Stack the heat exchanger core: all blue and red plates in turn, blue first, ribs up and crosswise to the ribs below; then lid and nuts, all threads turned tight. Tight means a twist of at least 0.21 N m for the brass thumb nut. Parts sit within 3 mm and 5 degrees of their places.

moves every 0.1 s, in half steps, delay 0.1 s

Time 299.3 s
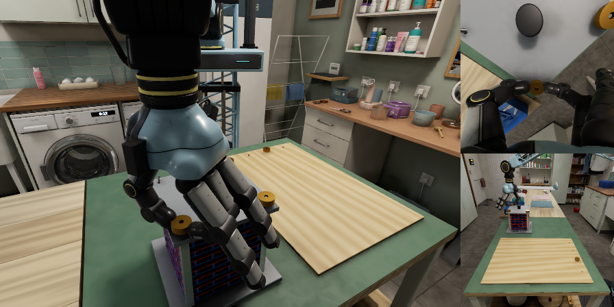C526 R484560313500600500587500451022t500475657i530612667m500520660r470613667e467449419

R500500500500588500500i500492505r500494504
R500500500500588500500i500492505r500493504
R500500500500588500500
R500500500500588500500i500496502r500498501
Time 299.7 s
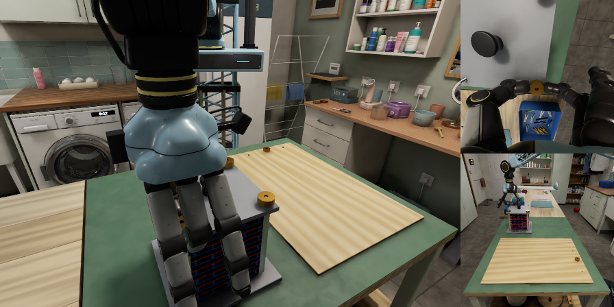C526 R484560313500600500539500408021t500475657i530603673m500520660r470604672e472448419

R499500502500588500500r500498501
R499500502500588500500
R499500502500588500500i500498501
R500500500502588501500
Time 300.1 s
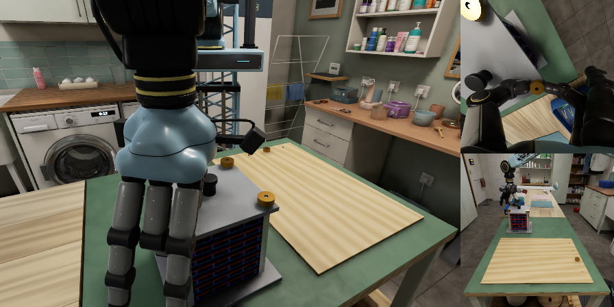C526 R484560312500600500481500402021t500476657i530599675m500520660r470601674e477447420

R499500502502588501500
R499500502500588500500
R499498502499588502500
R499500502499588502500
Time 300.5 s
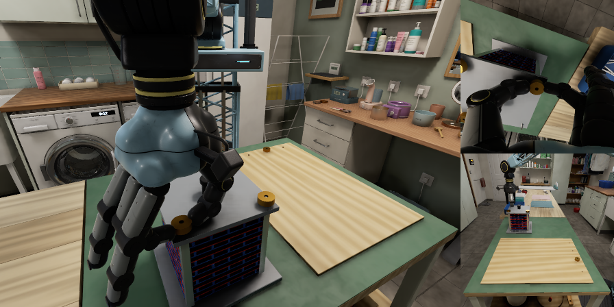C526 R484560313500600500419500441021t500476657i530597676m500520660r470600675e482447420

R500500500500588500500
R499498502500588500500e514500501
R500500503500588500500
R500500503500576500500
